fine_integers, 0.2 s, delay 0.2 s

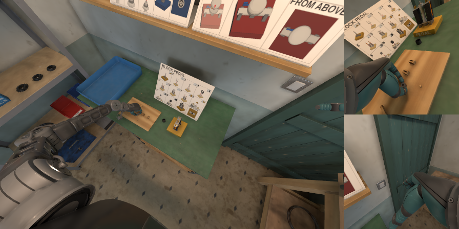R 539 -258 612, 49 29 -82, 50 -87 0, 96, tips 15 -12 123, 21 106 124, 4 106 125, -13 107 122. L 427 472 28, 1 0 -100, -86 51 0, 6, tips 15 -32 124, 16 -63 125, 7 -44 75, -10 -40 66. Base. Head 31 64. Camera 213 32 847, 38 22 -90, 51 -86 0
53915,-25796,61222,-27589,-7391,-8639,9600,1495,-1203,12306,2112,10566,12424,395,10634,12532,-1255,10670,12162,42664,47222,2790,-15490,27256,-1,606,1545,-3235,12415,1575,-6325,12501,652,-4357,7470,-988,-4032,6592,0,0,0,5328,11153

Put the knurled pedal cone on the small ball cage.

53915,-25796,61226,-27589,-7392,-8639,9600,1492,-1200,12307,2113,10562,12425,393,10631,12533,-1256,10666,12164,42664,47223,2793,-15491,27257,-1,0,1551,-3789,12297,1616,-5759,12385,652,-4357,7271,-988,-4032,6497,4,4,0,5330,11152
